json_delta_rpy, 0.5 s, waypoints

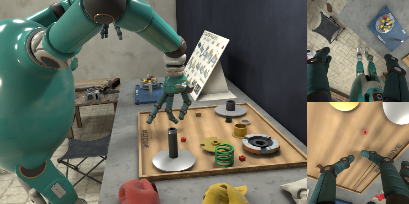R 297 -486 70, 0 0 -100, -99 12 0, 59, tips 0 -17 145, 12 15 147, -12 103 128. L 488 148 284, 0 0 -100, 0 -100 0, 126, tips 0 75 145, 12 -74 147, -12 -74 147. Base. Camera -317 -1100 441, 60 72 -34, 75 -66 -7

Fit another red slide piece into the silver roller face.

{"right": {"position": {"x": -29.2, "y": -44.5, "z": -22.4}, "rotation": {"roll": 0.0, "pitch": 0.4, "yaw": -9.1}, "thumb": {"thumb_x": 0.0, "thumb_y": 0.2, "thumb_z": -0.1}, "index": {"index_x": 0.0, "index_y": 0.7, "index_z": -0.7}, "middle": {"middle_x": 0.0, "middle_y": -0.2, "middle_z": 0.3}}, "left": {"position": {"x": 0.1, "y": -0.1, "z": 0.2}}, "base": {"forward": 0.0, "left": -0.2, "turn_left": 0.0}}
